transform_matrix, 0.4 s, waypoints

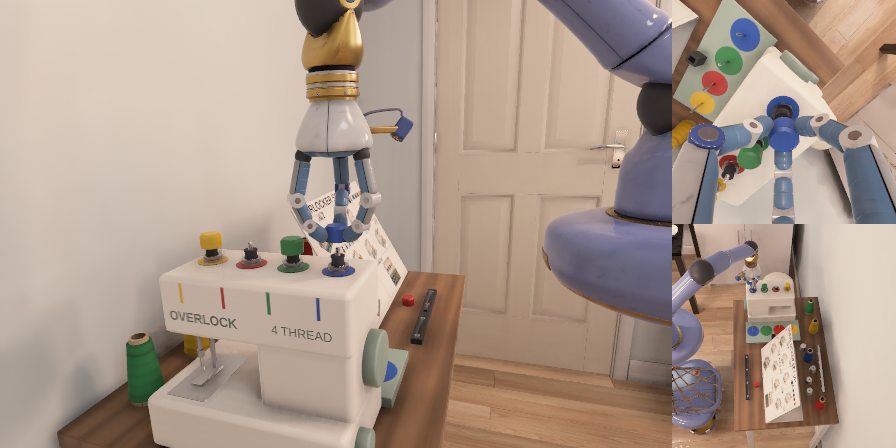R 490 285 295, 1 0 -100, -18 98 0, 23, tips 0 -20 146, 16 10 145, -18 9 146. Base. Camera 325 742 414, 33 -91 -23, -94 -33 -4
matrix: -0.984 -0.176 0.006 0.490 -0.177 0.984 -0.004 0.285 -0.005 -0.005 -1.000 0.295; gripper: 0.023; thumb: 0.000 -0.020 0.146; index: 0.016 0.010 0.145; middle: -0.018 0.009 0.146
base: 0.000 0.000 0.000

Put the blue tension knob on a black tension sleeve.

matrix: -0.985 -0.175 0.007 0.490 -0.175 0.985 -0.003 0.284 -0.006 -0.004 -1.000 0.291; gripper: 0.008; thumb: 0.000 -0.009 0.141; index: 0.003 0.002 0.138; middle: -0.001 0.001 0.137
